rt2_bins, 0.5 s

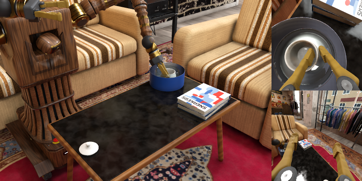R 455 -38 948, 64 76 -7, 75 -65 -14, 100. L 447 517 490, 55 16 -82, 59 -77 24, 13. Camera 1381 -459 1189, -67 54 -51, 64 77 -2

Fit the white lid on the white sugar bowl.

0 128 128 128 128 128 128 0 135 94 180 132 125 112 222
